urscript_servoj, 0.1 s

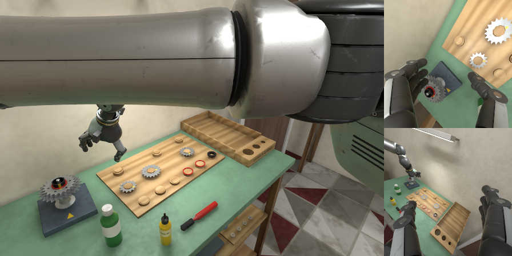R joints 40 52 -4 133 -66 1 164, 513 -112 537, 51 81 -28, 85 -43 31, 126, tips 0 -75 145, 23 74 147, 0 74 147, -23 74 147. L joints 87 79 -103 102 -59 -24 166, 533 533 182, 36 23 -90, -46 -80 -39, 81, tips 0 50 145, 23 -49 147, 0 -49 147, -23 -49 147. Torso joints 859. Base. Camera -116 427 603, 84 -24 -49, -27 -96 2
servoj([0.7010, 0.8990, -0.0695, 2.3248, -1.1519, 0.0254, 2.8671]) # right
rq_move(0) # right
set_thumb([0.000, -0.075, 0.145]) # right
set_index([0.023, 0.074, 0.147]) # right
set_middle([0.000, 0.074, 0.147]) # right
set_ring([-0.023, 0.074, 0.147]) # right
servoj([1.5260, 1.3743, -1.7964, 1.7761, -1.0339, -0.4245, 2.9056]) # left
rq_move(91) # left
set_thumb([0.000, 0.050, 0.145]) # left
set_index([0.023, -0.049, 0.147]) # left
set_middle([0.000, -0.049, 0.147]) # left
set_ring([-0.023, -0.049, 0.147]) # left
set_torso([0.859])
set_base([0.000, 0.000, 0.0000])

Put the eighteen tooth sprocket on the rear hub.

servoj([0.7008, 0.9016, -0.0719, 2.3252, -1.1485, 0.0253, 2.8674]) # right
servoj([1.3518, 1.3625, -1.6251, 1.8261, -1.0109, -0.5224, 3.0026]) # left
rq_move(89) # left
set_thumb([0.000, 0.051, 0.145]) # left
set_base([0.000, 0.000, 0.0001])
